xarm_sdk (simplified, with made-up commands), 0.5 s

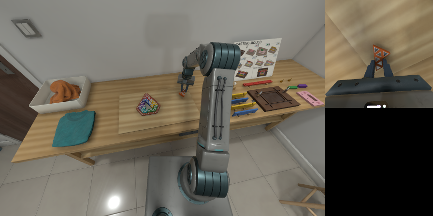R 640 -6 49, 0 0 -100, 23 97 0, 22. Camera -1 151 652, 61 1 -79, 1 -100 0
arm.set_servo_cartesian([639.9, -5.7, 48.9, 180.0, 0.0, 166.4])
arm.set_gripper_position(172)

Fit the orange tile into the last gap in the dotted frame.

arm.set_servo_cartesian([603.0, 71.7, 73.3, 180.0, 0.0, 182.4])
arm.set_gripper_position(134)
